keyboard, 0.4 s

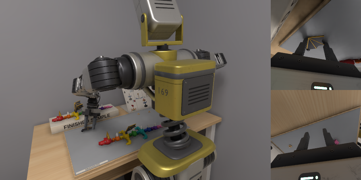R 229 432 1003, -1 100 0, 41 0 -91, 44. L -318 488 892, -14 93 -35, 93 0 -37, 52. Base. Camera 516, -1 27 96, 100 4 0

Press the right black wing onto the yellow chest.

L> r12 x10
